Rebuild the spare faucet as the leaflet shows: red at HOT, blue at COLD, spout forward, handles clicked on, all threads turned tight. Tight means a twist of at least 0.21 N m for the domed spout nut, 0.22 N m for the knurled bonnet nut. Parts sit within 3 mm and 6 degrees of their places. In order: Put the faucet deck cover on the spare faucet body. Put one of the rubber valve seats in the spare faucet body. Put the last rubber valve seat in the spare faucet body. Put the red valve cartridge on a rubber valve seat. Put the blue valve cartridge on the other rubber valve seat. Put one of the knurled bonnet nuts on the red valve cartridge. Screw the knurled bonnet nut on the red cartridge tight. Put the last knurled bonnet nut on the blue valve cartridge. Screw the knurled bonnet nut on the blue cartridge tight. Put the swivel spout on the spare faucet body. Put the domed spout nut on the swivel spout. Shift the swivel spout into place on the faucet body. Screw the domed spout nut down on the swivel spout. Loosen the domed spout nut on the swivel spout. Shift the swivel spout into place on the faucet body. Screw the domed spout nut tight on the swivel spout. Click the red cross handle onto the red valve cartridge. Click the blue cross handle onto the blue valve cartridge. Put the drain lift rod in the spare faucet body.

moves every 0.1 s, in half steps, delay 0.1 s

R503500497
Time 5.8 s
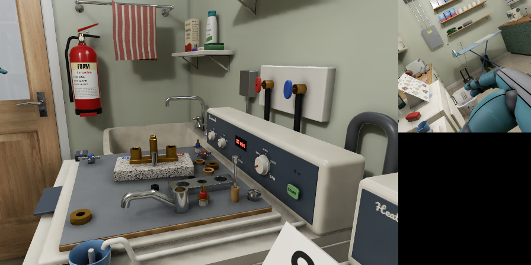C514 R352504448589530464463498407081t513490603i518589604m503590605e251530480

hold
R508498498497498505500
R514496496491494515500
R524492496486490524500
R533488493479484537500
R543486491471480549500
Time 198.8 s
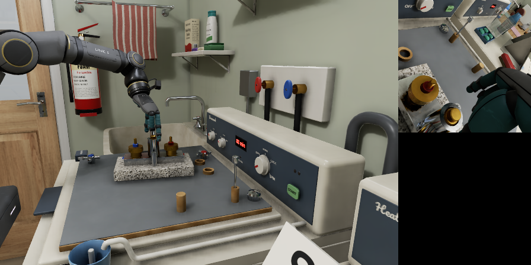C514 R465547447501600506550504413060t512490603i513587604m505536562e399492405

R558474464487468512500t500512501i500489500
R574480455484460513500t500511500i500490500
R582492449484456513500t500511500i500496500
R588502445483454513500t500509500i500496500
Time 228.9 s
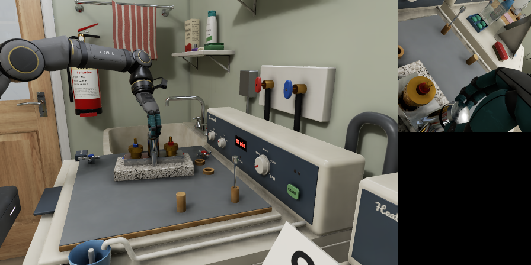C514 R465547447497600506539507408026t513519604i520558605m505557605e400497410

R502498501500438500500t500499500i500502500m500502500e476448461
R502498501500404500500t500499500i500503500m500503500
R500498500500378500500t500497500i500503500m500504500
R498498499500364500500m500503500
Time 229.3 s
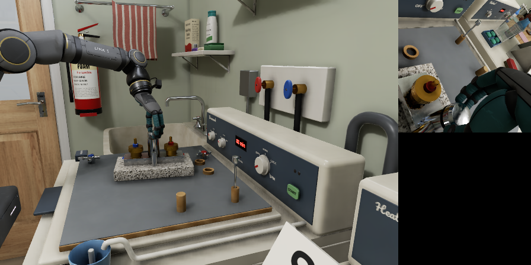C514 R466547447496600506562507422031t513517604i520560605m505560605e397490405

R498498499500358500500
R498498499500358500500i500501500m500501500
R498498499500358500500t500501500
R498498499501358498500
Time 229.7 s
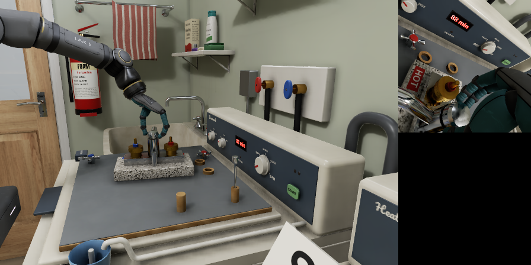C514 R465547447492600501598508485036t512515604i520562605m505563605e390479392

R500496500503358499500
R503496499503360497500
R504496499503360499500
R506496500504358499500
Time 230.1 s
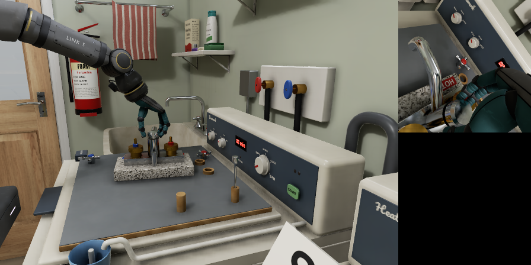C514 R464547447493600494581509558035t513516604i520563605m505563605e391477382

R504494501504358499500
R504494501506356502500
R502494501506356502500
R503496499505356504500
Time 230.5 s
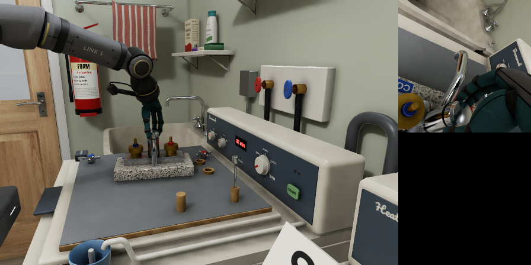C514 R465547447499600491519509598035t513516604i520563605m505563605e404483376

R501498496503360503500
R502500494501366503500
R500502494501402503500
R499504496499442502500
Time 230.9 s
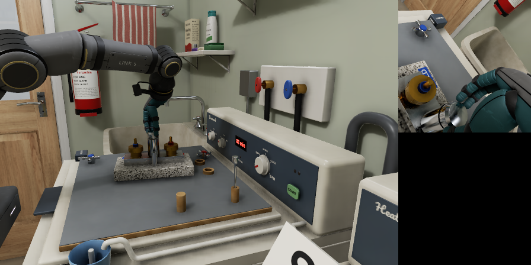C514 R465546447505600494446508584035t513516604i520563605m505563605e419499381

R498502495
R499500496499490502500
hold
hold
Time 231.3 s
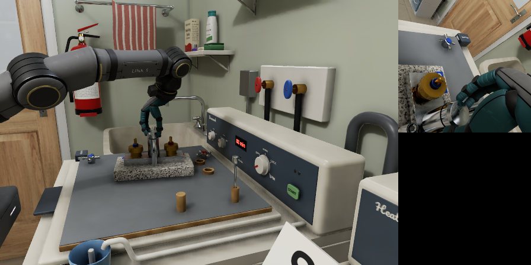C514 R465546447506600495426507567035t513516604i520563605m505563605e421506388

hold
R500500500500502500500t500502500i500499500m500497500
R498500499500504500500t500505500i500496500m500495500
R501500498500506500500t500505500m500495500
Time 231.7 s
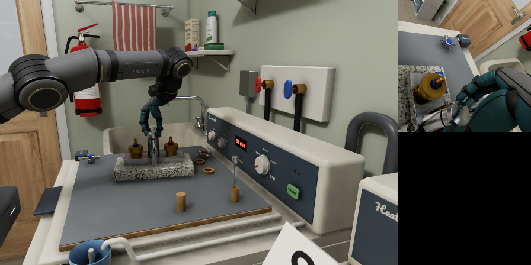C514 R465547447505600495426507567033t513516604i520562605m505562605e422507388

R499498497500508500500t500505500i500496500m500495500
R501498498500514500500t500499500i500501500m500495500
R501498498500528500500t501504499i500499500m500498499
R501498498500560500500t501511498i499496499m500496498
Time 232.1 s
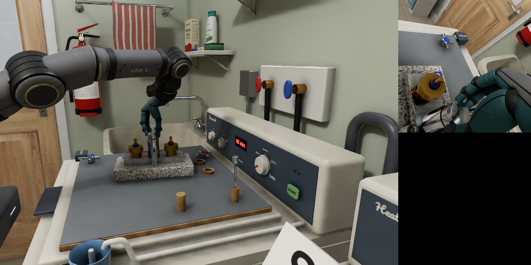C514 R465546447505600495430507571029t512518605i520560605m505558606e421505387

R501498498500596500500t502513497i499495499m500495498
R501498498500622500500t502513497i499495499m500494498
R499500497500634500500t502514497i499494499
R499500497502640501500t502516496i499493499m499493498
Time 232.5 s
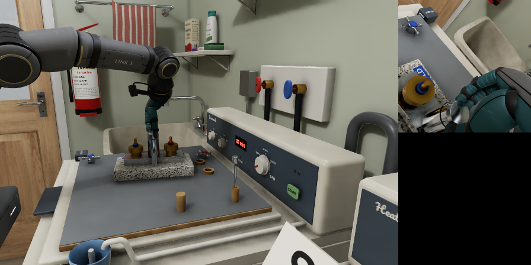C514 R466547447502600492472508596026t512520604i520559605m506558605e416494378

R499500497503642499500
R501500498501642498500i500494499
R501498498501642498500t504516496
R501498498501640498500
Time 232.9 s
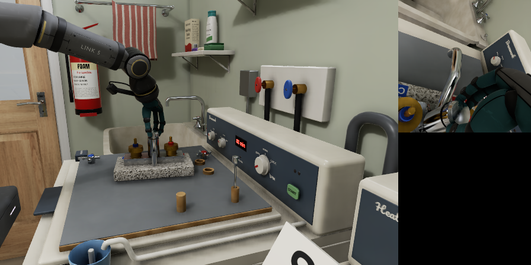C514 R465547447496600492547509588025t511520604i520558605m505557605e401481377

R501498498503640497500
R501498498501640496500
R500498500501642496500
R500498500499642496500
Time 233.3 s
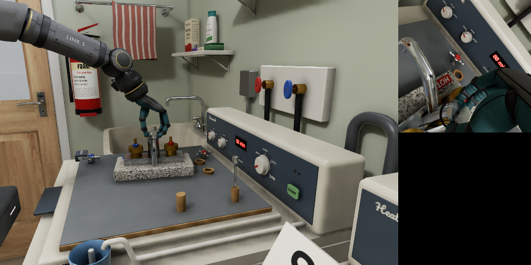C514 R465547447491600498594509532025t512521604i520559605m505558605e390477385

R502498501498642495500
R502498501497642497500e532550580
R502498501497642497500
R501498498497642497500
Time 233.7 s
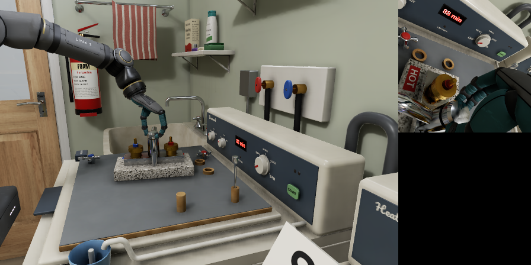C514 R465547447492600504590508457025t511521604i520558605m505557605e391481396

R501498498496636499500
R500498500498600499500
hold
Rt506516495i499494498m500493497
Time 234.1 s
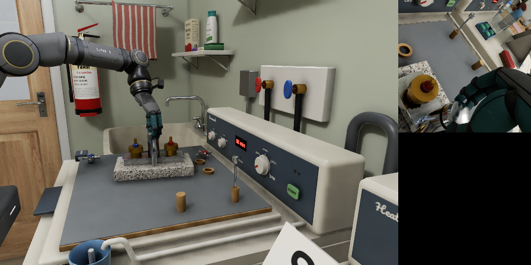C514 R465547447497600507544507411025t511520604i520558605m505557605e399493408

hold
hold
hold
Rt503511497i499495499m500495498
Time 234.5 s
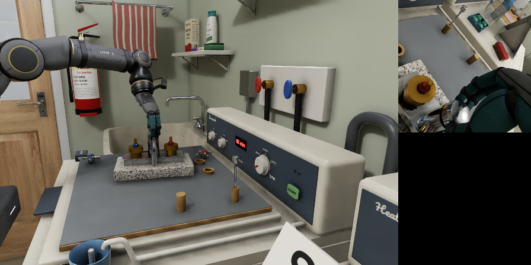C514 R465547447497600507539507408025t512521604i520559605m505557605e400496409

R503498499500496500500t501504500i500498500m500498500
R503498499500486500500t500499500i500501500m500501500
R503498499500472500500t500499500i500501500m500501500
R503498499500438500500t500499500i500502500m500502500
R503498499500404500500t500498500i500503500m500503500
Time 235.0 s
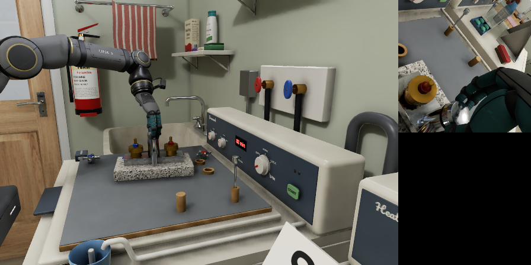C514 R465547447497600506544507410029t512518604i520560605m505559605e399495409

R501498498500378500500t500498500m500503500
R500498500500366500500t500498500i500501500
R498498499500360500500
R498498499500358500500m500501500
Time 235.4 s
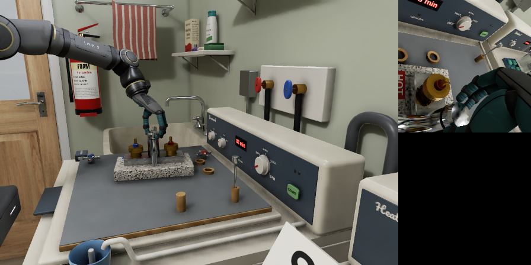C514 R466547447493600504585508449034t512516604i520562605m505562605e393483399

R498498499501358498500t501500500
R500498500501358498500i500501500m501501500
R502496501501360498500
R503496499503360499500
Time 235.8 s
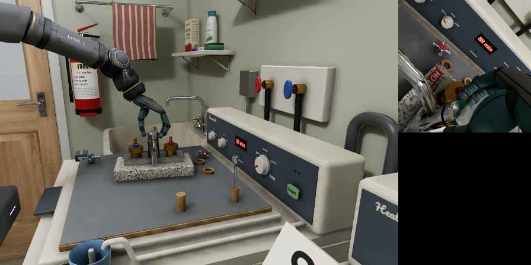C514 R465547447492600497597509523035t512516604i520562605m505563605e389477387

R504496499503360499500
R504496499504358499500e583538441
R504494501506358500500
R504492501506356502500
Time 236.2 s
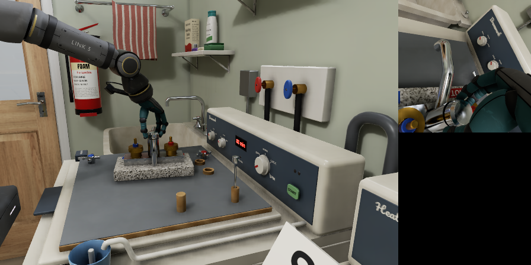C514 R465548447496600491554510583035t513516604i520563605m505563605e397478379

R503492499506356502500
R503494499505358504500
R501498496503358503500
R501500496501366503500
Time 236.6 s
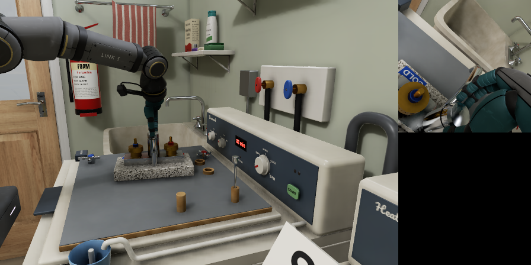C514 R465546447503600492480508598035t513516604i520563605m506563605e413490376

R500502494501402503500
R498504493499444504500
R498502495499476504500
hold
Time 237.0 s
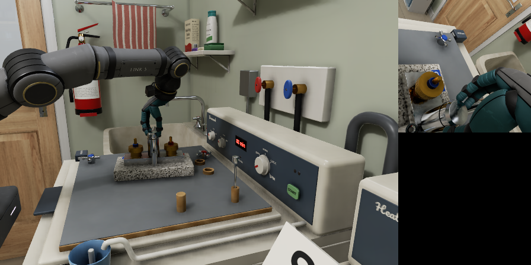C514 R466546447506600496429507570035t513516604i520563605m506563605e421505386

hold
hold
hold
R501500498500502500500t500503500i500498500m500497500
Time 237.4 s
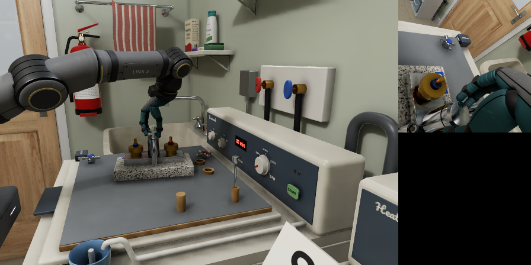C514 R465547447505600495426507567035t513516604i520563605m506563605e422507388

R501500498500504500500t500505500i500495500m500495500
R501498498500506500500t500505500m500495500
R499498497500508500500t500505500i500495500m500495500
R499498497500514500500t500502500i500499500m500499500
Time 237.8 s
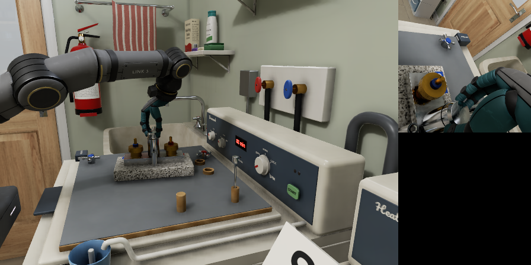C514 R465547447505600495428507569028t513519605i520560605m506559606e422507388

R501498498500526500500t501508498i500497499m500496498
R501498498500560500500t502515496i499494498m500493497
R501498498500594500500t502517495i499493498m499492497
R501498498501622498500t502517496i499493499m499492498
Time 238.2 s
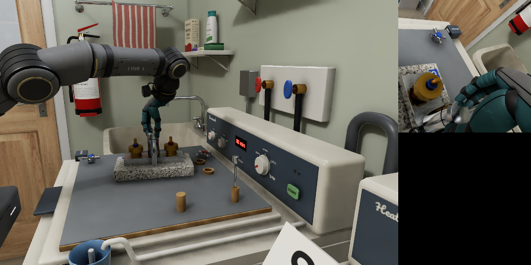C514 R465547447504600494442508581026t512520604i520558605m506558605e420502384

R501498498503634499500
R501500498503640499500
R501500498502640501500i499493498
R501500498500642500500
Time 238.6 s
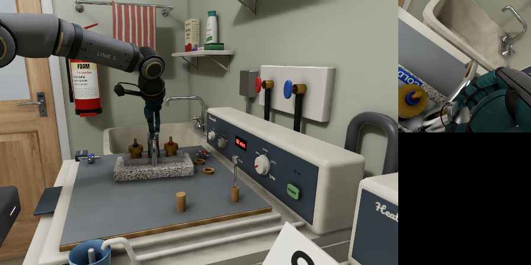C514 R465547447499600492510508599025t512520604i520558605m505557605e409487375

R501500498501640498500
R501498498501640498500
R501498498501640496500
R501498498501640496500
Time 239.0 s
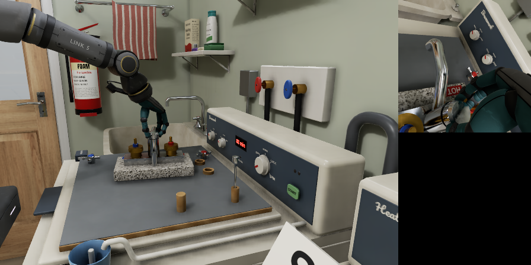C514 R465547447493600494576509564025t511521604i521558605m505558605e394477380

R503498499501640496500
R503498499499642496500t504515496i498492498m500492497
R503498499497642497500
R503498499497642497500
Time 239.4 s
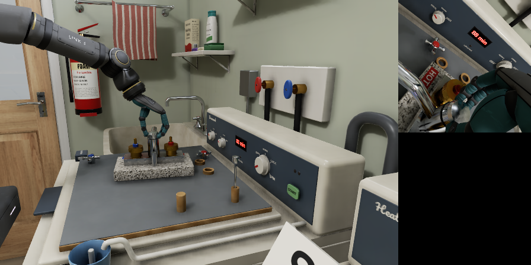C514 R465547447491600501599509494025t512521604i520558605m505558605e389478389

R503498499497642497500
R501498498496642499500
R500498500496634499500
R498498499496598499500
